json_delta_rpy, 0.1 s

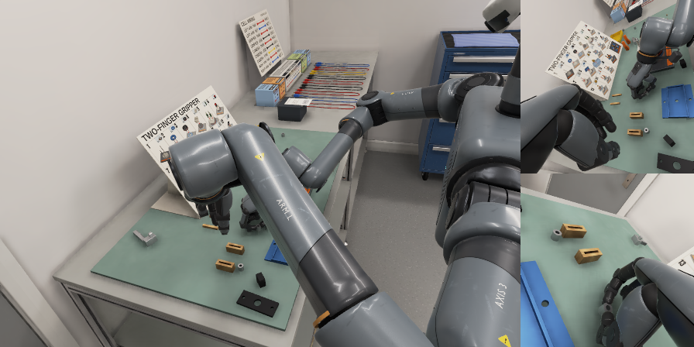R 557 97 16, 4 4 -100, 78 62 6, 1, tips 17 32 107, 25 57 108, 6 44 67, -13 41 59. L 482 319 252, 0 0 -100, -70 71 0, 12, tips 17 -32 123, 25 -62 125, 6 -61 124, -13 -40 66. Base. Camera 166 668 660, 45 -70 -55, -87 -48 -9

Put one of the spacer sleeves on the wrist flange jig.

{"right": {"position": {"x": 0.0, "y": 0.1, "z": 2.6}, "grip": 0.00}}
